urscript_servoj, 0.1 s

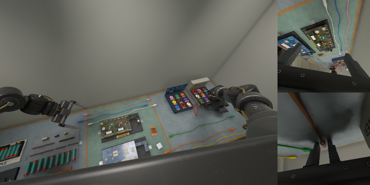R joints 57 45 -121 37 -50 -22 20, 410 -762 16, -12 -71 -69, 99 -16 0, 21. L joints 74 66 -94 114 -50 11 20, 420 290 204, 0 -57 -82, 90 -35 24, 110. Torso joints 878. Base. Head -9 53. Camera 124 -10 766, 60 -9 -80, -15 -99 0
servoj([0.9962, 0.7841, -2.1091, 0.6446, -0.8718, -0.3762, 0.3502]) # right
rq_move(207) # right
servoj([1.2844, 1.1562, -1.6474, 1.9860, -0.8698, 0.1937, 0.3514]) # left
rq_move(0) # left
set_torso([0.878])
set_base([0.000, 0.000, 0.0000])
set_head([-0.1484, 0.9214])

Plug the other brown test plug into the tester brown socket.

servoj([0.9969, 0.7839, -2.1089, 0.6449, -0.8730, -0.3762, 0.3502]) # right
rq_move(255) # right
set_base([0.000, 0.000, -0.0002])
